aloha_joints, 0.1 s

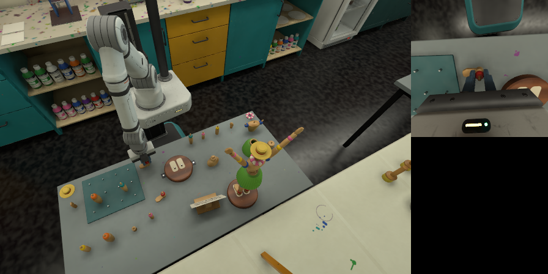R joints 28 29 138 1 14 -27, 361 -162 753, -1 1 -100, 4 100 1, 19. Torso joints 425. Base. Camera 924 -171 1662, -49 30 -82, 51 86 1
[0.497, 0.500, 2.417, 0.023, 0.237, -0.476, 0.17, 0.425, 0.000, 0.000, 0.000]

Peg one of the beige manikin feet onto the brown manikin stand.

[0.462, 0.464, 2.405, 0.027, 0.283, -0.256, 0.01, 0.425, 0.000, 0.000, 0.000]
